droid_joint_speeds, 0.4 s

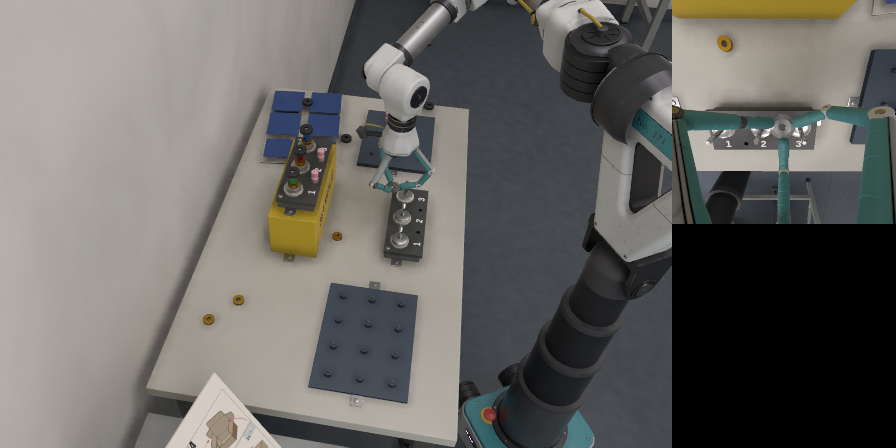R joints 79 103 -106 123 -104 66 -7, 250 -433 68, 0 0 -100, -87 -50 0, 27, tips 0 -21 166, 17 9 167, -16 9 167. Torso joints 480. Base. Camera 743 461 1063, -25 -63 -74, -94 35 2

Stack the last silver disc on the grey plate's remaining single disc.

[-0.12, -0.15, -0.11, -0.12, -0.10, -0.22, 0.08, 0.93, 0.000, 0.004, -0.005, 0.000, 0.000, 0.000, 0.000, 0.000, 0.000, 0.000, 0.000, 0.000, 0.000]
